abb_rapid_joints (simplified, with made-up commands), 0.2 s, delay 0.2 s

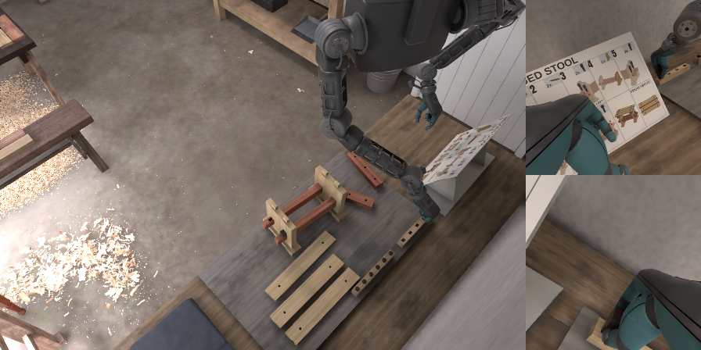R joints 10 2 -51 65 -6 -35 29, 425 63 843, -1 4 -100, 88 48 1, 0, tips 15 35 124, 16 56 126, 7 44 68, -10 40 60. L joints -49 57 -54 124 -67 -62 133, 57 200 961, 11 -26 -96, -93 -37 -1, 22, tips 16 -21 124, 15 -72 125, 7 -43 74, -10 -40 66. Torso joints 625. Base. Camera 1040 -678 2323, -56 9 -83, 24 97 -6
T_ROB_R: MoveAbsJ [10.5,2.3,-50.8,65.3,-6.1,-35.2,29.3], v10, fine, tool0;
T_ROB_R: g_MoveTo 0.3;
T_ROB_R: Set_thumb [15.2,34.7,123.8];
T_ROB_R: Set_index [16.2,56.1,125.7];
T_ROB_R: Set_middle [6.6,44.0,68.0];
T_ROB_R: Set_ring [-9.7,40.3,60.0];
T_ROB_L: MoveAbsJ [-49.2,56.8,-54.0,124.1,-67.1,-61.6,133.3], v10, fine, tool0;
T_ROB_L: g_MoveTo 21.8;
T_ROB_L: Set_thumb [15.6,-21.0,124.4];
T_ROB_L: Set_index [14.9,-72.4,125.5];
T_ROB_L: Set_middle [6.6,-43.3,74.2];
T_ROB_L: Set_ring [-9.8,-40.4,66.1];
Set_torso [625.4];
Set_base [0.0,0.0,0.0];

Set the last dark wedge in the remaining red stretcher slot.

T_ROB_R: MoveAbsJ [9.6,4.2,-50.7,72.4,-4.6,-40.3,28.1], v150, fine, tool0;
T_ROB_R: g_MoveTo 0.0;
T_ROB_R: Set_thumb [16.1,47.2,119.9];
T_ROB_R: Set_index [18.3,41.5,119.7];
T_ROB_R: Set_middle [6.6,44.1,63.5];
T_ROB_R: Set_ring [-9.7,41.3,57.1];
T_ROB_L: MoveAbsJ [-49.2,56.7,-54.0,124.1,-67.1,-61.6,133.2], v10, fine, tool0;
